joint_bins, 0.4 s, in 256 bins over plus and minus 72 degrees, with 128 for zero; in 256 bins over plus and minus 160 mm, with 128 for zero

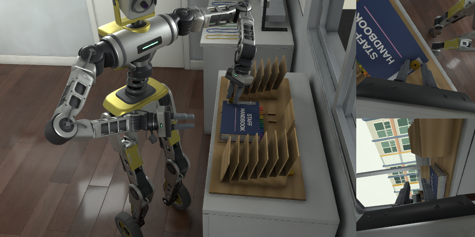R joints 66 55 -117 134 -64 -48 23, 373 -45 1021, 70 71 -1, 6 -7 -100, 30. L joints 67 77 -80 125 -86 71 -53, 325 242 953, -5 -33 -94, -99 14 0, 31. Torso joints 468. Base. Camera 1175 -779 1894, -60 51 -62, 67 74 -5

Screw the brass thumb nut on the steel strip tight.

128 128 128 128 128 128 128 69 124 130 129 145 97 127 225 74 128 128 128 128
